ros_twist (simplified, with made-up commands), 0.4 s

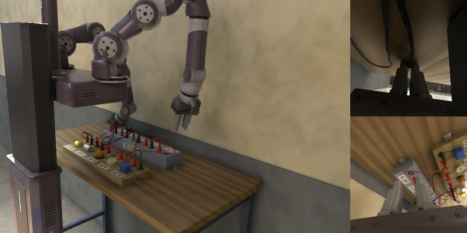R 288 -313 1037, 13 36 -93, -94 33 -1, 27. L 398 333 838, -6 71 -70, -100 -9 0, 11. Base. Camera -512 -1049 1348, 70 67 -25, 70 -71 5

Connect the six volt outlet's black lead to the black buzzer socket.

right_twist: {linear: {x: 0.001, y: 0.000, z: 0.000}, angular: {x: 0.00, y: 0.00, z: 0.00}}
right_gripper: {position: 0.027}
left_twist: {linear: {x: 0.000, y: -0.005, z: 0.049}, angular: {x: -0.03, y: 0.08, z: 0.00}}
left_gripper: {position: 0.000}
cmd_vel: {linear: {x: 0.000, y: 0.000}, angular: {z: 0.000}}
